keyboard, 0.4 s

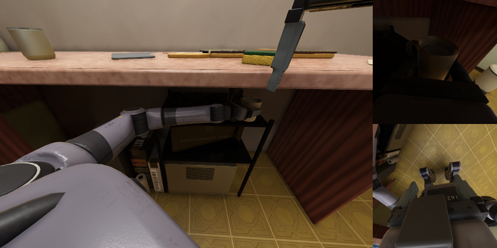R 163 44 142, 0 100 0, 77 0 -63, 94. L 287 252 516, 84 15 52, 52 -1 -85, 78. Camera 319, 0 55 84, 100 0 0

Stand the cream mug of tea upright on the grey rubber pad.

L> a63 s52 e4 x10
